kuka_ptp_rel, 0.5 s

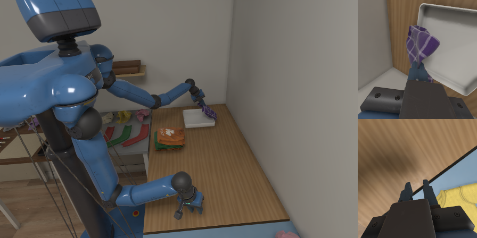R joints 18 -3 121 11 -105 -75, 443 -287 81, 27 11 -96, 85 -49 18, 28. L joints 32 43 59 10 -73 -127, 690 560 133, 49 12 -86, -87 10 -48, 3. Torso joints 634. Camera 319 -837 895, 10 84 -53, 99 -15 -5

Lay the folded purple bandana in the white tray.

L: PTP_REL {A1 0.40, A2 -3.33, A3 2.99, A4 -5.08, A5 -4.23, A6 -1.00}
L: GRIP(0.0)
